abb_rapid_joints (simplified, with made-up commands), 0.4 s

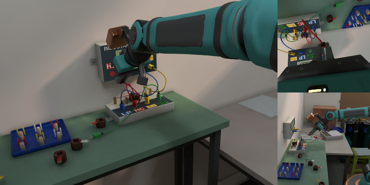R joints 13 -16 115 13 36 -17, 644 -106 203, 71 -4 -70, 6 100 0, 13. Camera -63 362 488, 74 -56 -37, -62 -78 -6
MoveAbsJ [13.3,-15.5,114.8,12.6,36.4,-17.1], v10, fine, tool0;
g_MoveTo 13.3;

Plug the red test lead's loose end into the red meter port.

MoveAbsJ [14.4,-6.0,109.6,6.2,27.3,-8.2], v300, fine, tool0;
g_MoveTo 0.3;
